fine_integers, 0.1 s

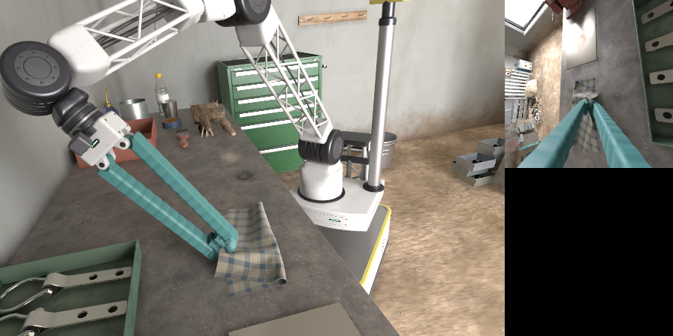R 879 94 837, -31 51 -80, 46 -65 -60, 2. Camera 1267 436 1220, -76 -50 -41, -51 85 -8
87929,9410,83672,-23987,-7442,2044,150

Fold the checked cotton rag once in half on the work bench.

89770,10610,83422,-23461,-9038,2860,1
